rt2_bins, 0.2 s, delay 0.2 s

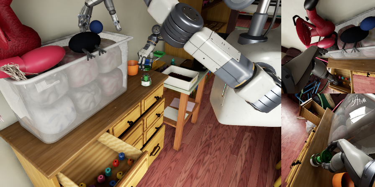R 387 -451 266, 0 -1 -100, 66 75 -1, 46, tips 15 17 124, 25 78 125, 6 79 125, -10 43 56, -22 42 50. L 529 -53 602, 0 0 -100, -100 0 0, 96, tips 15 12 123, 21 -106 124, 4 -106 125, -13 -107 122, -28 -104 102. Camera 345 601 771, 6 -83 -56, -100 -7 0

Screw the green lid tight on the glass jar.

0 128 129 117 128 128 128 172 128 129 127 128 128 128 128 128 128 128 128 128 128 128 128 128 128 128 128 128 128 0 128 128 128 128 128 128 128 128 128 128 128 128 128 128 128
